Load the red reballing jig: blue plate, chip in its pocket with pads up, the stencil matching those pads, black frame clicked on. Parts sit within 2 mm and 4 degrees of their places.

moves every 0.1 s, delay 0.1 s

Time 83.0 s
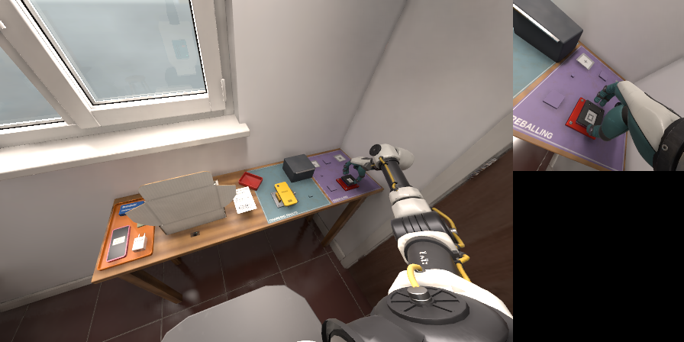C545 R614650390500600500468500595055t515512625i524582626m506582625r490541563l478540558e595596293

Rl501500501
Rr500499501
R499502498
R499506498r500499501
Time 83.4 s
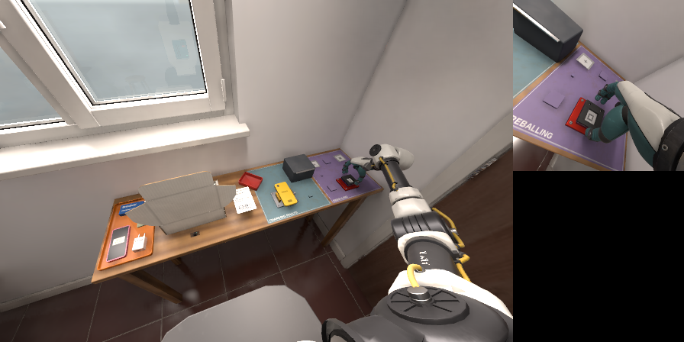C545 R614651390500600500468500595062t515508625i524585625m506585625r490541565l479540559e595596293

R499506498
R499504498
R499502498
hold
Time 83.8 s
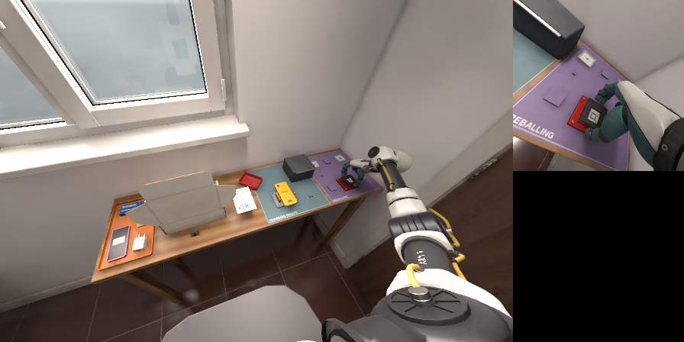C545 R614654390500600500468500595062t515508625i524585625m506585625r490540566l479540559e594597294

hold
Rt500504500i500495500m500495500
Rt500501500i500499500m500499500
Rt500506500i499498500m500497500r500500499
Ri500495500m500495500r500500501
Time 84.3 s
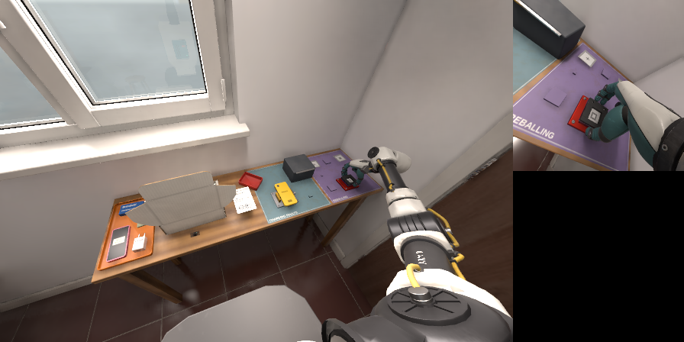C545 R614654390500600500468500595057t515510625i524583626m506582625r490540566l479540559e593597294

Ri500495500m500495500
Rt500499500i500495500m500495500r500500501
Rt500502500i500499500m500499500
Rt500507499i500498499m500498499r500500498l500500499
Rt501512499i499496500m500496499r500500497l500500497
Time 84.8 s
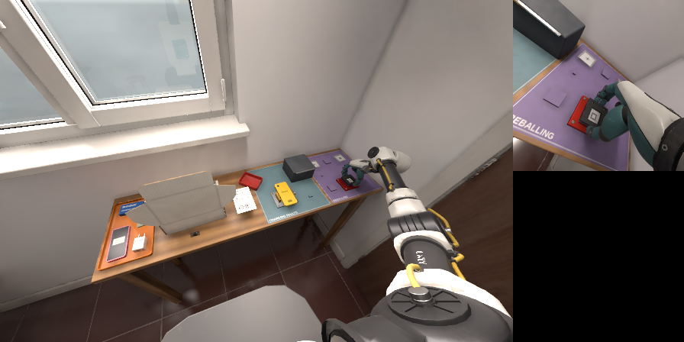C546 R614654390500600500468500595052t515512625i524579626m506579626r490540566l479540559e593597294

Rt501512499i499495500m500495499
Rt501512499i499493500m500493499r500500497l501501498
Ri500493499r500500497l501501498
Rl501501498
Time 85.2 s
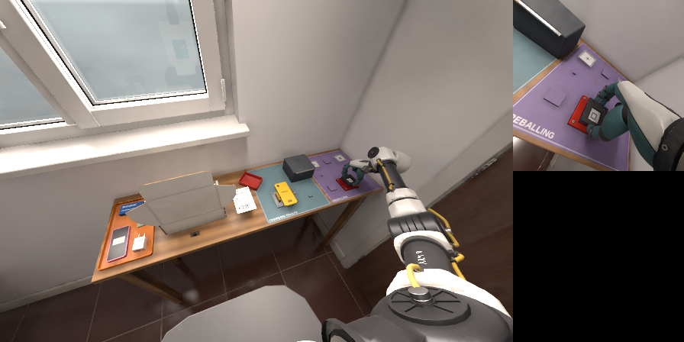C545 R614654390500600500468500595050t515515625i523580626m506580625r490540563l479540556e593597294

R499496498r500500497l500500498
R499495498
Rr500501497l500500498
hold
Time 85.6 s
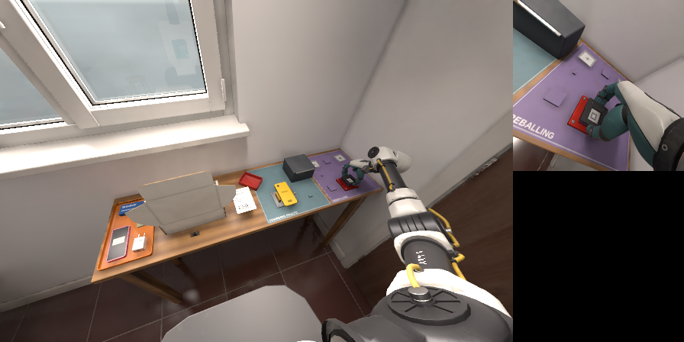C546 R614654390500600500468500595050t515514625i524579625m507579625r490540560l479540554e593597294

hold
R499497498t500507499i500497499m500496499
R499498498t500501500i500499500m500499500r500499501l500500501
Rt500498500i500502500m500502500
R499497498t500496500i500504500m500504500
R499493498t500492500i500508500m500508500r500500502l500500501
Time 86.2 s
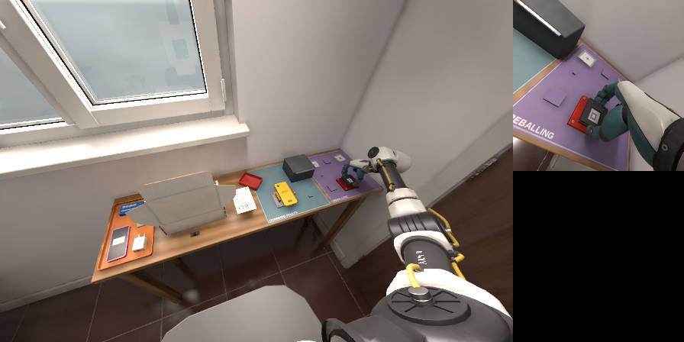C545 R614654390500600500468500595052t515513625i524580625m507580625r490540559l478541553e593597294

R499488498r500501503l500500502
R499480498t500496500i500504500m500504500r500500504
R499474497r500500504
R501467493r500500504l500500502
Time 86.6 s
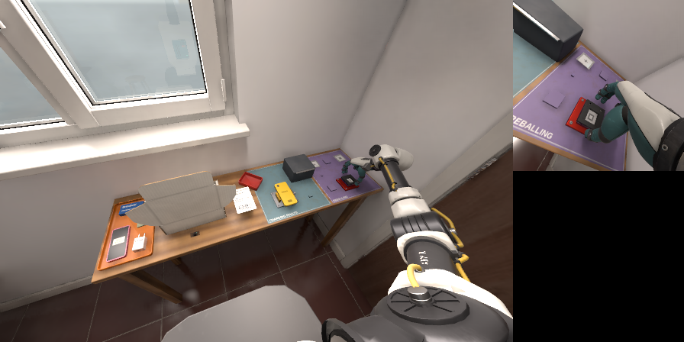C546 R614650390500600500468500595067t515506625i524588625m507587625r490540562l478541555e595596293

R502464490r500500502
R502470489r500500502
R501480491l500500502
R500490495500500500500l501498503
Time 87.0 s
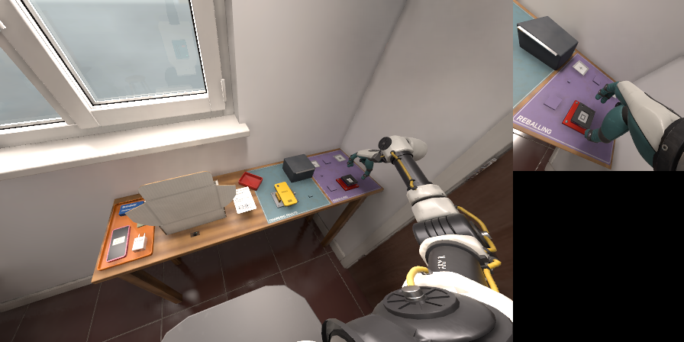C545 R615637387500600500468500595067t515506625i524587625m507587625r490540565l478541557e603590288

R499495498
Rl501499501
hold
hold
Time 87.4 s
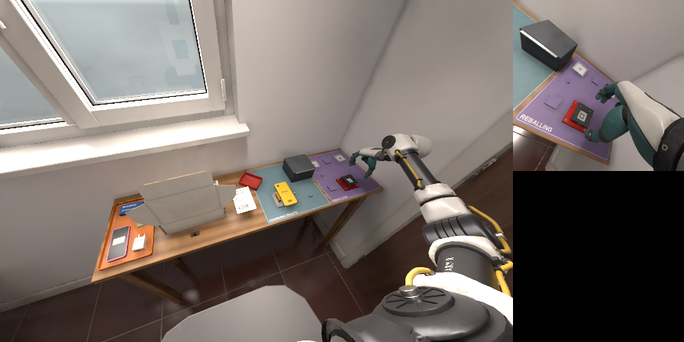C545 R616635387500600500468500595067t515506625i524587625m507587625r490540566l479539560e605588286

hold
hold
hold
hold
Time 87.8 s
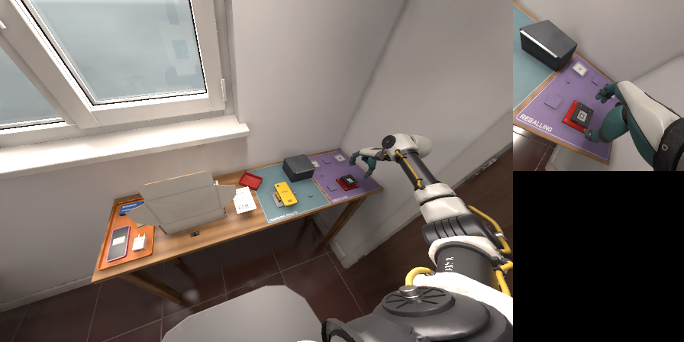C545 R616635387500600500468500595067t515506625i524587625m507587625r490540566l479539559e605588287

R499498498
hold
hold
hold
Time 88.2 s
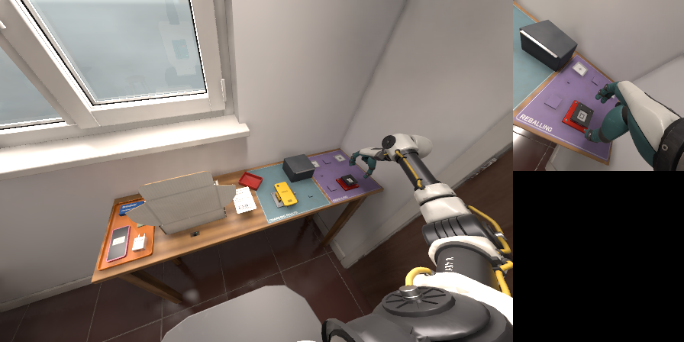C545 R616635387500600500468500595067t515506625i524587625m507587625r490540566l479539559e605588286

done
